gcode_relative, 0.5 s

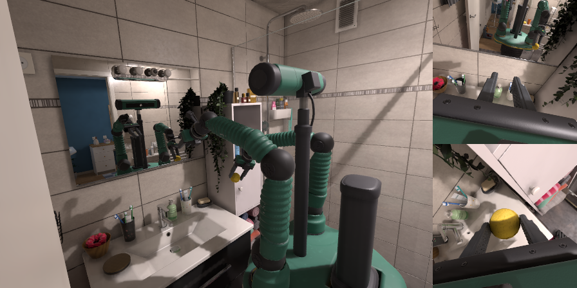R 470 -165 285, 54 1 -84, -51 -79 -34, 61. L 538 146 526, 87 -16 -47, -18 -98 0, 31. Base. Camera -219 704 694, 68 -71 -18, -73 -69 -5

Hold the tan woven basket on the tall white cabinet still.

T1 G91 G1 X-11.4 Y-16.7 Z92.6 A12.9 B0.4 C-15.3 S56.8
